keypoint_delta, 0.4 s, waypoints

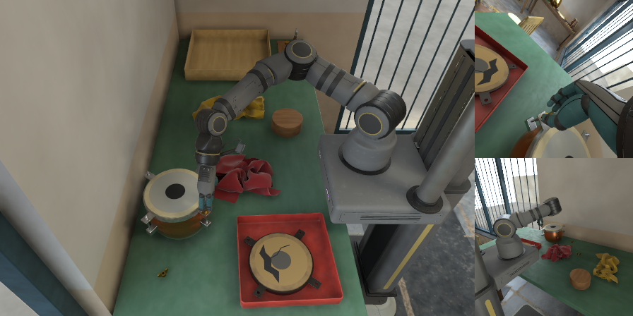R -77 762 559, -1 100 2, -20 1 -98, 16, tips 13 25 104, 18 54 106, 3 53 105. Base. Camera 945, 0 73 69, 100 0 0

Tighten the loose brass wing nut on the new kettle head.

R489516501481500488525499504t500500500i500500500m500500500 B500500500
